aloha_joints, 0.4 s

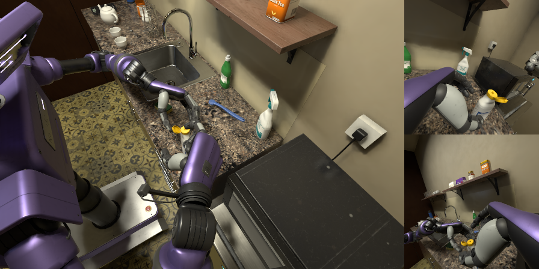R joints 16 62 19 133 110 -60 36, 526 -302 327, -8 83 -55, 91 29 29, 63, tips 26 21 218, 27 143 220, 11 76 130, -17 71 116, -38 69 104. L joints 64 31 -62 124 -132 56 -88, 622 -123 154, -18 -79 -58, -97 23 -1, 85, tips 26 -27 217, 37 -138 219, 7 -137 219, -22 -138 213, -48 -141 191. Torso joints 417. Camera 387 -700 938, 30 50 -81, 86 -51 0
[1.121, 0.538, -1.074, 2.166, -2.296, 0.970, -1.528, 0.50, 0.026, -0.027, 0.217, 0.037, -0.138, 0.219, 0.007, -0.137, 0.219, -0.022, -0.138, 0.213, -0.048, -0.141, 0.191, 0.273, 1.076, 0.332, 2.314, 1.929, -1.039, 0.633, 0.37, 0.026, 0.021, 0.218, 0.027, 0.143, 0.220, 0.011, 0.076, 0.130, -0.017, 0.071, 0.116, -0.038, 0.069, 0.104, 0.417]

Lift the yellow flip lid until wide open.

[1.165, 0.642, -1.027, 2.172, -2.135, 0.942, -1.610, 0.50, 0.026, -0.027, 0.217, 0.037, -0.138, 0.219, 0.007, -0.137, 0.219, -0.022, -0.138, 0.213, -0.048, -0.141, 0.192, 0.278, 1.077, 0.326, 2.309, 1.933, -1.043, 0.629, 0.37, 0.026, 0.021, 0.218, 0.027, 0.143, 0.220, 0.010, 0.075, 0.130, -0.017, 0.071, 0.116, -0.037, 0.069, 0.103, 0.417]
